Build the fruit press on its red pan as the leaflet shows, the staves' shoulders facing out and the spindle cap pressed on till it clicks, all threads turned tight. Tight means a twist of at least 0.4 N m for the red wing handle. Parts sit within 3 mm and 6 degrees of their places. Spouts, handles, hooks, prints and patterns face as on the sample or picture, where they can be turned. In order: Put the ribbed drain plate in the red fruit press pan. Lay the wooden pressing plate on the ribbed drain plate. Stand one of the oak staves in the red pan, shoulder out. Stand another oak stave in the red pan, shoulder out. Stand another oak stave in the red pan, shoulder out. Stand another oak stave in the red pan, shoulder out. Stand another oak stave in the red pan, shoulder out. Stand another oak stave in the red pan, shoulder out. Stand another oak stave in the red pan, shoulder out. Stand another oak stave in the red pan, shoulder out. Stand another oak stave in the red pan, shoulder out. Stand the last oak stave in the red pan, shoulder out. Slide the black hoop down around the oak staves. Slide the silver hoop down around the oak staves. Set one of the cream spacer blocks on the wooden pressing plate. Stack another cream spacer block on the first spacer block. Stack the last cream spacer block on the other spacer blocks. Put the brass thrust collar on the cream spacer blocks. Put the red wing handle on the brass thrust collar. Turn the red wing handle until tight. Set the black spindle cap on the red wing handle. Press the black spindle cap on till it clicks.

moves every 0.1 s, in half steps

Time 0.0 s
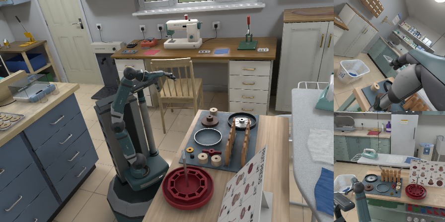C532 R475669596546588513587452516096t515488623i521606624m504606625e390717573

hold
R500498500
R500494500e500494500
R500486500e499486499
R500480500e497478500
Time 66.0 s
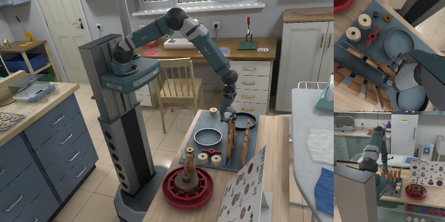C532 R560687510553580471430560538000t523555617i522567593m504569600e501562536

R493398496500502500500
R489384494500504500500
R483380491
R480394489500504500500
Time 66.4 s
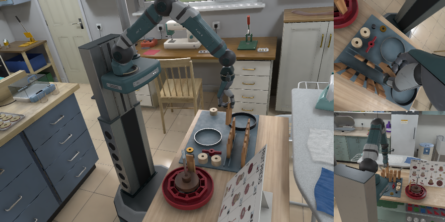C532 R557662508553579470431561539000t523555617i522567593m504569600e491546538

R475414486500506500500
R458450477501510501500
R435484469501514501500
R411504456500520500500
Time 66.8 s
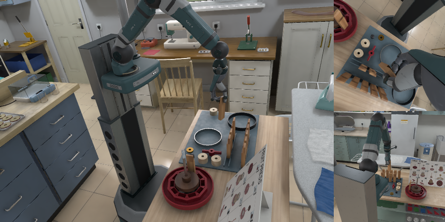C532 R548653504550580467433560544000t523555617i522567593m504569600e482536538

R396508449500524500500
R387508446501528501500
R386508444501530501500
R391510439500532500500
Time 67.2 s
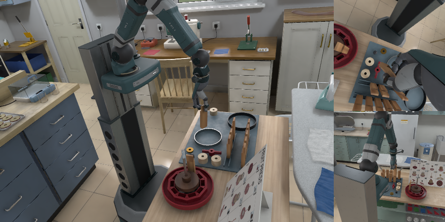C532 R525655492543580458443560556000t523555617i522567593m504569600e471530533

R396510432500536500500
R406510422501538501500
R416510415501536501500
R427510412500534500500
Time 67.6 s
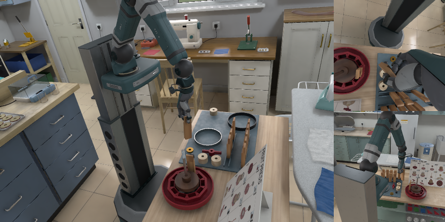C532 R504657475530580448460560569000t523555617i522567593m504569600e463530525

R440512416500532500500
R455530429500524500500
R466554443500518500500
R476584456500514500500
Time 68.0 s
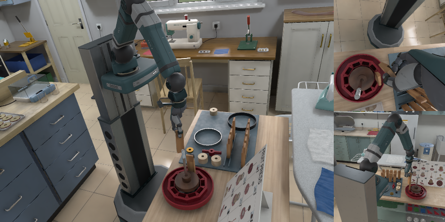C532 R492666458519580443474560576000t523555617i522567593m504569600e461536514

R482600467500510500500
R489588480499506499500
R494562491
R497532497
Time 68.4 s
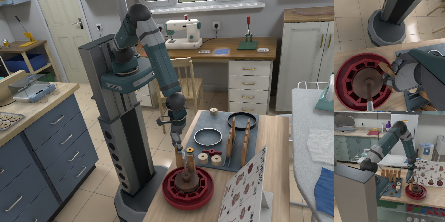C532 R490683454517580442477560577000t523555617i522567593m504569600e465548504

R499510499500500500500
hold
hold
R508508497500492500500
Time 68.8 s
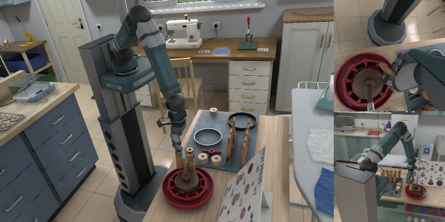C532 R490684454517580442477560576000t523555617i522567593m504569600e466549503

R516518496500486500500
R514522494500486500500
R510520496500488500500
R506518497
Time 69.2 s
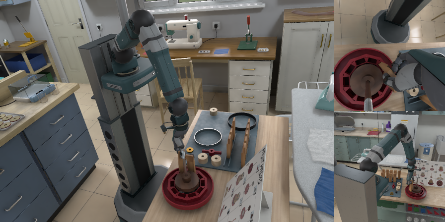C532 R493688453523580444470560574000t523555617i522567593m504569600e468553501

R501518501
R499520501
R499518501
R493516504
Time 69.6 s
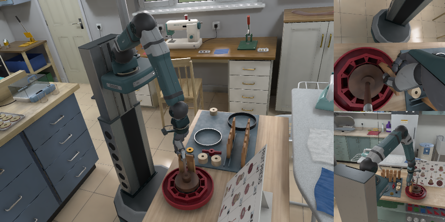C532 R492692453523580444470560574000t523555617i522567593m504569600e469556499

R490514507
R491516506
R497516503
Rt506509494
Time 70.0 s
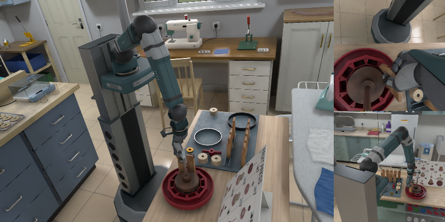C532 R491695454523580444470560574000t523555617i522567593m504568600e469558498

hold
hold
R500502500t503489505i500499500
Rt503484507
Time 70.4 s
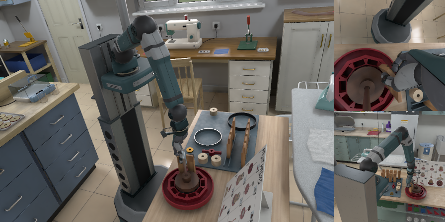C532 R491695454523580444470560574001t528551619i522566593m504568600e469558498

Rt503484506
Rt495487504i500501500
R500500500t490493502
Rt491498500
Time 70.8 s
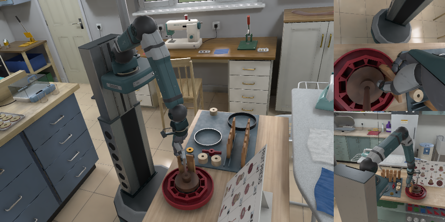C532 R491696454523580444470560574016t524536624i522566593m504568600e469558498

Rt494501500
Rt495502499
Rt496503499
Rt497500500
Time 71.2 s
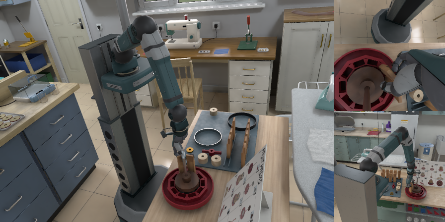C532 R491696454523580444470560574014t516538623i522567593m504568600e469558498

hold
hold
R497484503
R497468506
R499456504500502500500
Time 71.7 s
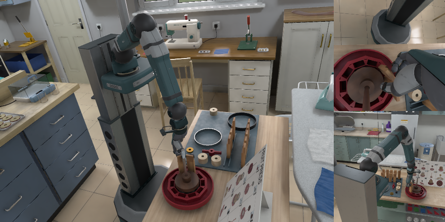C532 R491692455523580444470560574016t515537624i522567593m504568600e468555500

R503452503500512500500
R507456507500542500500
R510466513500574500500
R514480523500594500500
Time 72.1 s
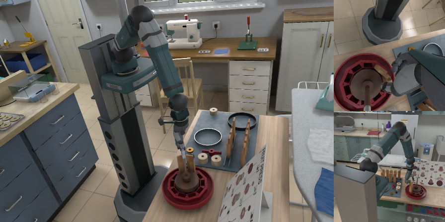C532 R491683456506580440493560579016t515537624i522567593m504568600e468549504

R518490527500604500500
R522498531500608500500
R527504535501610501500
R531506540500608500500
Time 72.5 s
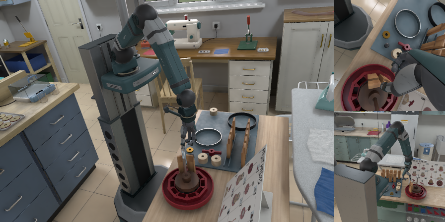C532 R494682464461580454551560561016t515537624i522567593m504568600e472550506

R537504540500608500500
R541504541500608500500
R546506541500610500500
R549506538500610500500
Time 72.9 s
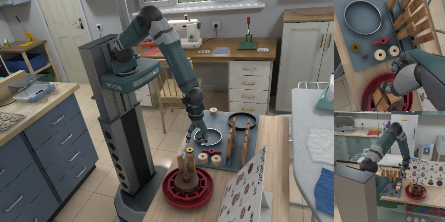C532 R502683474440580496580560506016t515537624i522567593m504568600e476552509

R554504537500610500500
R556504534500608500500
R561504533499608499500
R562504526499608499500
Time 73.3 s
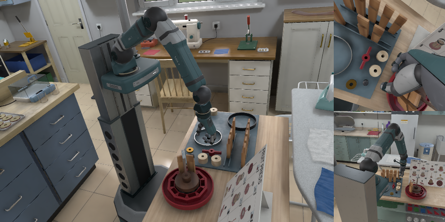C532 R515684483455580541559560446016t515537624i522567593m504568600e481554511

R564504522500610500500
R562506517500610500500
R561506513499608499500
R558504510499610499500
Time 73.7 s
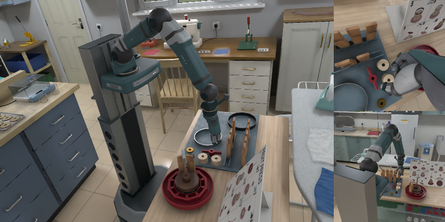C532 R528685488492580560510560421016t515537624i522567593m504568600e485556514

R555504507500610500500
R551504503500610500500
R544504502500610500500
R538504502500608500500
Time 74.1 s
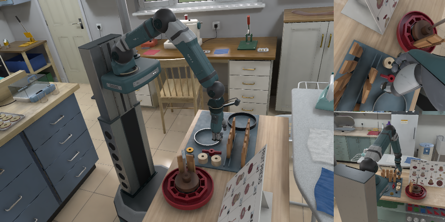C532 R541686489538580546449560439016t515537624i522567593m504568600e489558518

R533506502500608500500
R530508502499608499500
R524510504499604499500
R514510506500586500500
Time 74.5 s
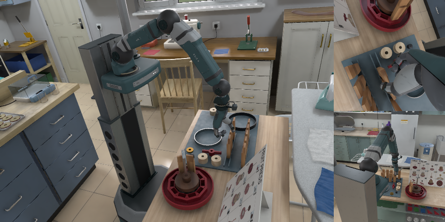C532 R550688488560580499420560501016t515537624i522567593m504568600e493561521

R510506504500562500500
R504504501500534500500
R500502500
hold
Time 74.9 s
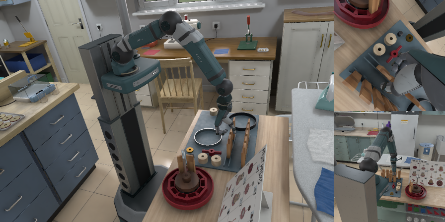C532 R551689487557580482424560524016t515537624i522567593m504568600e495562522

hold
R499514501500496500500
R497530500500494500500
R497542500
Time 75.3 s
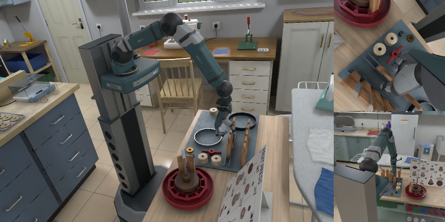C532 R551692488558580483423560522016t515537624i522567593m504568600e496564522

R500544500
R503538500
R506528497
R506514497
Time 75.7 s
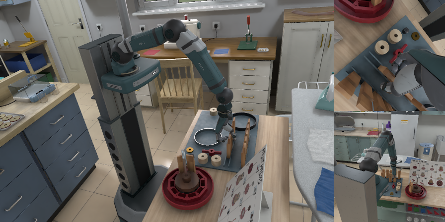C532 R551700487558580484423560522016t515537624i522567593m504568600e498571521

hold
hold
hold
Rt503515495
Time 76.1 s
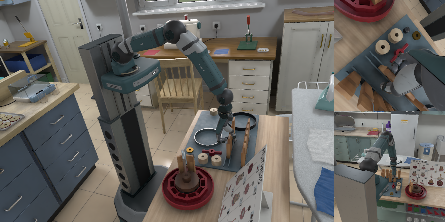C532 R552701487558580483423560522015t515537624i522567593m504568600e498571521

Rt503516494
Rt503516493
Rt503515492
Rt503514491
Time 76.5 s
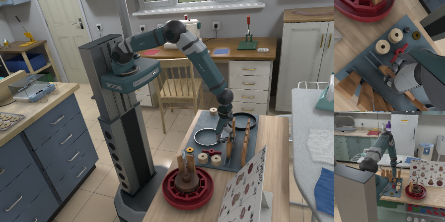C532 R552701487558580484423560522000t518554618i522567593m504569600e498571521

Rt503514491
Rt502513491
Rt500513492
hold
Rt500513492
